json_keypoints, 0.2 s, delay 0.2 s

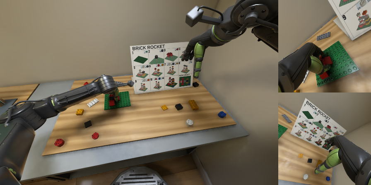R 445 -210 311, 0 0 -100, 100 0 0, 96, tips 15 -12 123, 21 106 124, 4 106 125, -13 107 122, -28 104 102. L 534 124 43, 0 1 -100, -98 -17 0, 15, tips 16 -26 124, 16 -65 125, 7 -45 63, -10 -42 56, -22 -41 51. Base. Head -2 46. Camera 102 -4 525, 69 -2 -72, -3 -100 0
{"right": {"points": [445.1, -210.5, 431.4, 386.9, -210.2, 311.5, 502.9, -210.3, 311.3], "thumb": [15.0, -12.0, 123.1], "index": [21.1, 105.6, 124.2], "middle": [4.0, 106.3, 125.3], "ring": [-12.5, 106.7, 121.6], "little": [-28.1, 104.4, 102.2]}, "left": {"points": [534.1, 123.0, 162.7, 517.0, 120.9, 42.6, 551.0, 126.9, 42.7], "thumb": [15.6, -25.6, 124.4], "index": [16.0, -65.2, 125.3], "middle": [6.8, -45.0, 63.2], "ring": [-10.4, -42.0, 56.1], "little": [-21.7, -41.5, 51.4]}, "base": [0.0, 0.0, 0.000], "head": [-0.034, 0.801]}

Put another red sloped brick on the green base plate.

{"right": {"points": [445.2, -210.6, 431.2, 387.2, -210.3, 311.2, 503.2, -210.4, 311.2]}, "left": {"points": [532.6, 124.1, 155.2, 522.4, 123.4, 35.2, 542.0, 126.9, 35.1], "thumb": [20.4, -61.7, 109.3], "index": [21.4, -30.6, 108.6], "middle": [6.8, -45.1, 63.2], "ring": [-10.6, -42.2, 55.7], "little": [-21.3, -41.5, 51.4]}}
